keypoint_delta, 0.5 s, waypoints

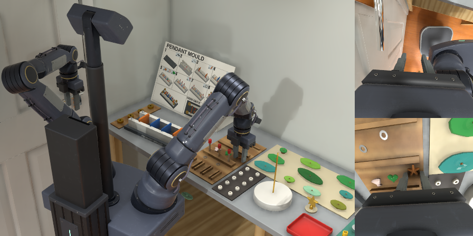R 252 1222 1704, -1 100 0, 69 0 -72, 32. L -422 1022 1784, 0 100 0, 78 0 -62, 41. Camera 1236, 0 52 85, 100 0 0

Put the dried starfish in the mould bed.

R500504500507500492493500508 L499500500
